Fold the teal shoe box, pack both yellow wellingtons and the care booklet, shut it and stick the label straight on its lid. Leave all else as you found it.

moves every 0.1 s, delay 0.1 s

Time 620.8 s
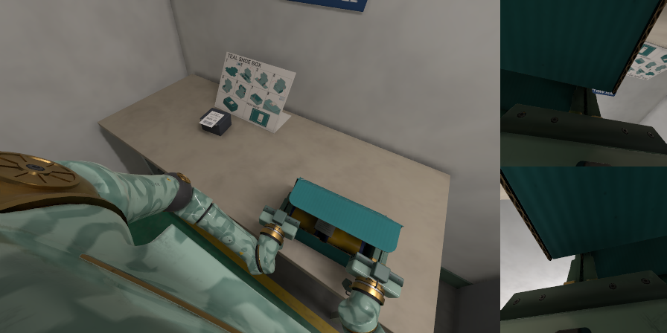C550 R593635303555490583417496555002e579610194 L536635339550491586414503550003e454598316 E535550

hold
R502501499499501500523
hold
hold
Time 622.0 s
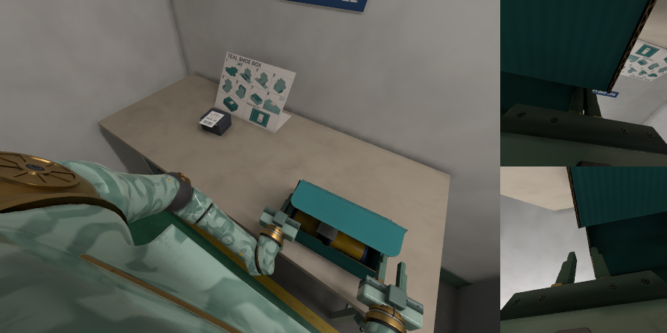C550 R591633288551513585414509551029e584604178 L538635337553492584415504553004e454598316 E535550

R530477494467491496500
R518479503467486497500 L497500503500498499504
R515479508467484497511 L499500500500500499500
R515479510466484498500
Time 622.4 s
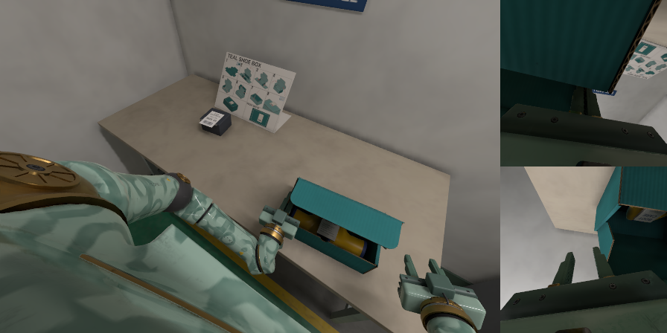C550 R601624286539551577409532525046e604590176 L536635339549491586413503550003e454599316 E535550

R515478511466484498500
R512477513464482498512
R506477514462479498500
R494475518462475501512
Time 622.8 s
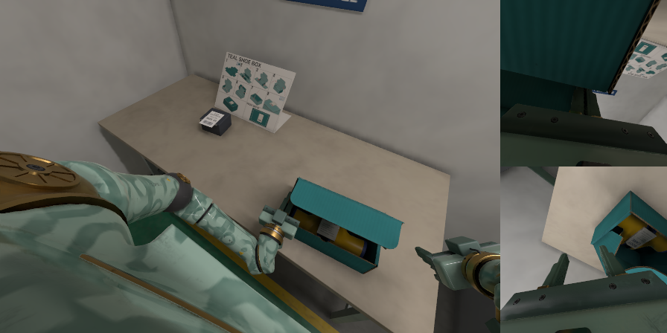C550 R607615291525583550409538482058e618577193 L536635339550491586413502550003e454599316 E535550

R475475523464470507500
R459479527467467511507
R452487528471470512500
R449496528476475511500
